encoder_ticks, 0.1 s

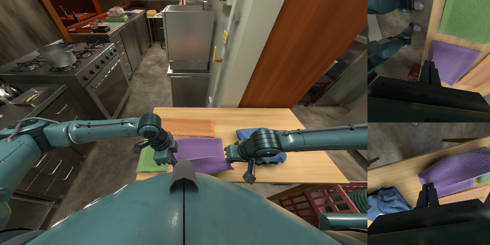R joints 89 60 -122 135 53 -58 86, 326 -193 941, 20 13 -97, 0 99 14, 4. L joints 63 36 -87 120 72 -75 -8, 319 44 950, -9 -26 -96, 100 -2 -8, 2. Torso joints 504. Base. Head 0 49. Camera 107 0 1429, 66 0 -75, 0 -100 0
3062,2725,656,3580,2657,1385,3032,4,2766,2455,1058,3411,2864,1191,1956,2,504,0,0,2048,2049,2603

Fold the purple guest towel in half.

3078,2701,670,3520,2756,1397,2967,5,2773,2442,1072,3347,2919,1187,1897,1,504,0,0,2048,2050,2603
